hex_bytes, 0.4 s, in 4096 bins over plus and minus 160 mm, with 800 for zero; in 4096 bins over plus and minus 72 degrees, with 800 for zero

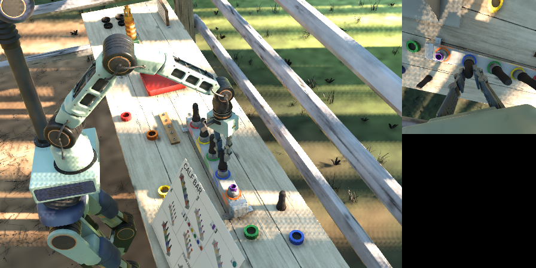R 25 1105 1162, 0 100 0, -75 0 66, 23. Base. Camera 1268, -3 65 76, 100 5 0

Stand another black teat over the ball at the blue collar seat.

80080486B800800800D4F800800800
